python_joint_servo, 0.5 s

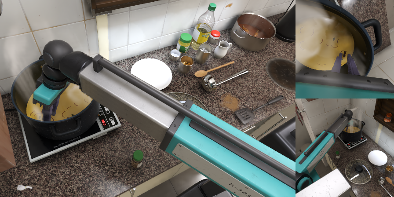R joints 63 90 214 16 -81 -16, 472 -656 134, 32 -2 -95, 70 67 23, 21. Torso joints 687. Camera 434 -224 807, -37 -42 -83, -85 51 12
arm.servo_j([1.095, 1.577, 0.214, 0.287, -1.415, -0.282])
arm.gripper.move(0.021)
torso.move(0.687)

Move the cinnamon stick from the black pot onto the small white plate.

arm.servo_j([1.092, 1.565, 0.218, 0.288, -1.407, -0.277])
